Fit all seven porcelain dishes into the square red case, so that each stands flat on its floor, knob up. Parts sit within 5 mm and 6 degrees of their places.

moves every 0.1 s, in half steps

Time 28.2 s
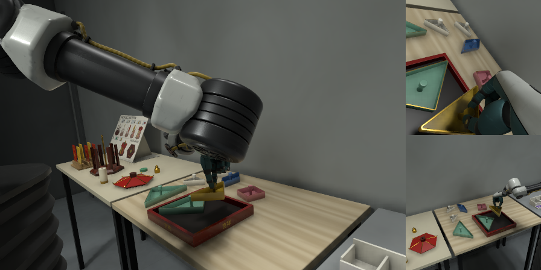C510 R500572445500600502544498590004t516533624i516558626m507545563r490543556l478542551e503512343

R471498455500560500500
R466500451500558500500
R461500444500560500500
R458500441500558500500
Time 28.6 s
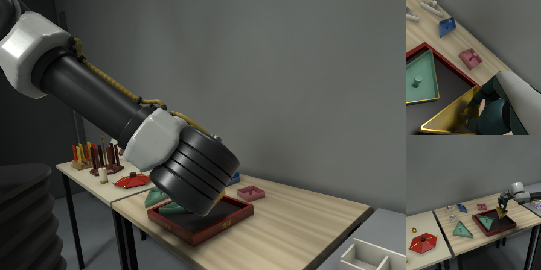C510 R495572437500600502572498570004t516533624i516558626m507545563r490543556l478542551e493527338

R456502439500556500500
R456506441500552500500
R465508454498540500500
R476508468498526500500
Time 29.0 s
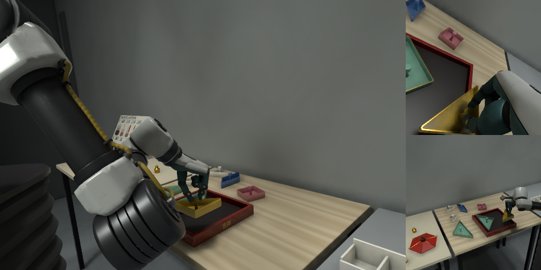C510 R487573425501600503592498539004t516533624i516558626m507545563r490543556l478542551e473544335

R487504486498512498500
hold
hold
hold
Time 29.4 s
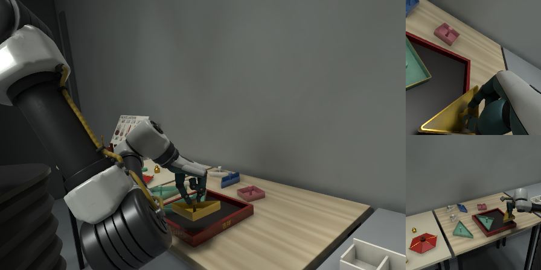C510 R487574424502600502593498536004t516533624i516558626m507545563r490543556l478542551e468547335

hold
R496498501
R496500501
R496506503500500502500
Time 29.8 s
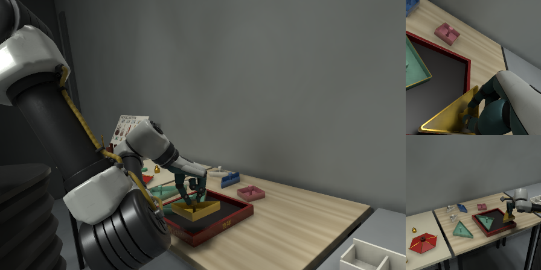C510 R486574424502600502593498536004t516533624i516558626m507545563r490543556l478542551e468547336

R497516505
R497524505
R496528503
R498530500500502500500
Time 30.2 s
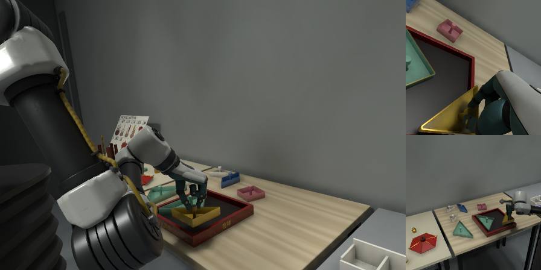C510 R486579424501600502593499536004t516533624i516558626m507545563r490543556l478542551e465548335

R498532500
R498532500500500500500
R498528500
R497520496
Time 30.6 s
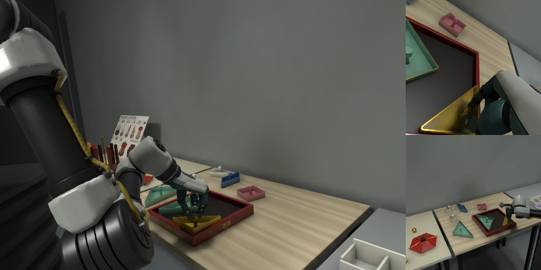C510 R486586424501600502593499536004t516533624i516558626m507545563r490543556l478542551e462549334

R497510494
R499504494
R499500496
hold
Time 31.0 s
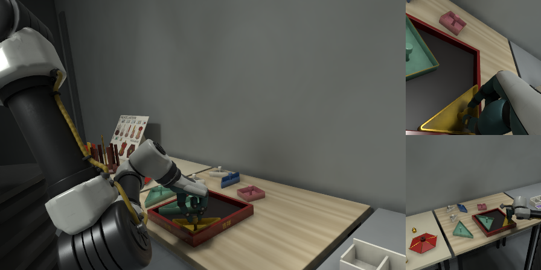C510 R486587423501600502593499536004t516533624i516558626m507545563r490543556l478542551e461549333

hold
Rt501506498i501493498
Rt500501500i500500501
Rt500498500i500502500
R498494498t500496500i500504499
